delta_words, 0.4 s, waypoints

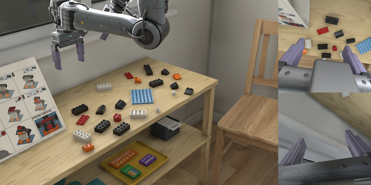R -167 442 1440, -50 83 25, -2 27 -96, 94. L -275 476 1163, 0 100 0, 70 0 72, 94. Base. Camera 719, -1 47 88, 100 3 0

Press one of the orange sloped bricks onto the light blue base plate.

R right 82 down 51 away 1 tipnear 8 ccw 8 tipright 14 L right 0 B500500500
